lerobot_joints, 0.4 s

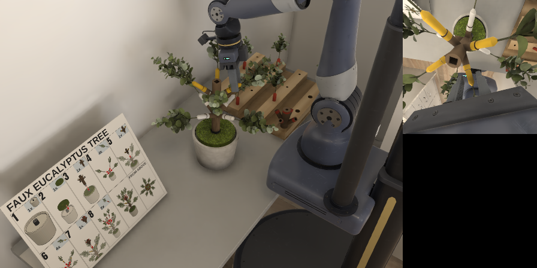R joints -6 14 102 7 80 160, 344 59 315, -28 9 -96, 38 -90 -19, 30. Torso joints 508. Base. Camera -218 965 1173, 43 -56 -71, -80 -60 -1
{"j1.pos": -6.4, "j2.pos": 14.1, "j3.pos": 101.9, "j4.pos": 6.8, "j5.pos": 79.6, "j6.pos": 160.1, "grip.pos": 28, "t1.pos": 508.4, "forward.pos": 0.0, "left.pos": 0.0, "turn_left.pos": 0.0}

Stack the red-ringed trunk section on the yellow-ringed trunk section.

{"j1.pos": -4.2, "j2.pos": 8.5, "j3.pos": 98.2, "j4.pos": 6.5, "j5.pos": 83.9, "j6.pos": 154.5, "grip.pos": 42, "t1.pos": 508.4, "forward.pos": 0.1, "left.pos": -0.1, "turn_left.pos": 0.0}
